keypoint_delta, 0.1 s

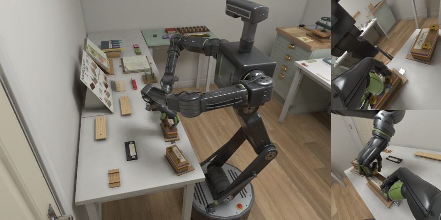R 32 847 1095, 43 70 -57, -79 -2 -62, 0, tips 16 41 124, 23 50 125, 5 46 121, -10 41 61, -21 40 55. L 25 844 998, 1 100 -1, -99 1 14, 26, tips 15 -26 125, 24 -67 125, 6 -67 126, -10 -40 66, -22 -39 59. Base. Camera 927, 0 60 80, 100 -1 0

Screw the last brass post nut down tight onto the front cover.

R501513502503502503503503503t501504498i499498499m500504504r500500500l500500500 L500501499505500484494500519t501501500i500500501m501501500r500500500l501500500 B500500500
